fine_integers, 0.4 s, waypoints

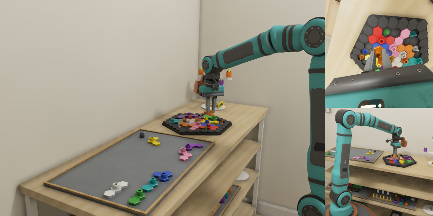R 483 -444 97, 0 0 -100, 88 47 0, 18. Camera 433 1058 511, 18 -95 -26, -98 -19 0
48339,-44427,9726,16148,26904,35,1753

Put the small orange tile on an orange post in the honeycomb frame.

43298,-51580,8299,15321,27372,-42,0
